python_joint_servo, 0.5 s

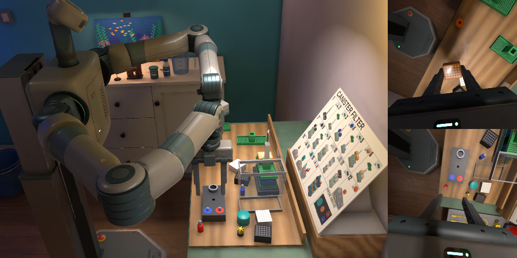R joints 98 56 -93 122 -84 90 -24, 505 -280 991, 0 0 -100, 100 1 0, 63. L joints 96 27 -102 115 90 -80 35, 520 81 918, 0 0 -100, 78 62 0, 52. Torso joints 694. Base. Camera 513 -1119 1720, -5 85 -52, 100 2 -5
right.servo_j([1.713, 0.971, -1.628, 2.131, -1.471, 1.577, -0.427])
right.gripper.move(0.063)
left.servo_j([1.669, 0.479, -1.782, 2.003, 1.576, -1.388, 0.616])
left.gripper.move(0.052)
torso.move(0.694)
base.move(0.000, 0.000, 0.000)

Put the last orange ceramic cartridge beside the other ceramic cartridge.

right.servo_j([1.715, 0.971, -1.627, 2.131, -1.468, 1.579, -0.426])
left.servo_j([1.677, 0.195, -1.707, 1.697, 1.654, -1.439, 0.270])
left.gripper.move(0.049)
torso.move(0.692)
